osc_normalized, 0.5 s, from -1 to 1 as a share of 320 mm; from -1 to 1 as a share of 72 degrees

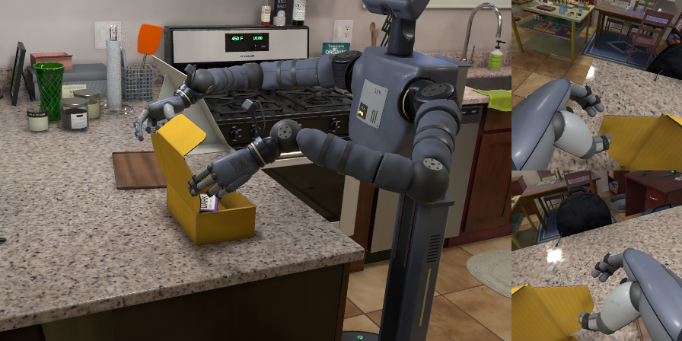R 704 -150 189, 32 63 -71, 89 -45 0, 55, tips 15 11 124, 24 81 126, 6 82 125, -10 40 66, -21 39 59. L 680 225 190, 39 -59 -71, -83 -55 0, 33, tips 15 -23 124, 24 -71 126, 6 -72 125, -10 -40 66, -21 -39 60. Base. Camera 1084 1506 735, -36 -86 -35, -93 36 6

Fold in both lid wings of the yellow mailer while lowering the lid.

[-0.007, 0.059, 0.001, 0.000, 0.000, 0.000, 0.17, -0.001, 0.020, 0.000, 0.000, -0.028, 0.000, 0.000, -0.026, 0.000, 0.000, 0.000, 0.000, 0.000, 0.000, 0.000, 0.003, -0.058, 0.000, 0.000, 0.000, 0.000, 0.65, 0.001, -0.019, 0.000, 0.000, 0.031, 0.000, 0.000, 0.027, 0.000, 0.000, 0.000, 0.000, 0.000, 0.000, 0.000, 0.000, 0.000, 0.000]
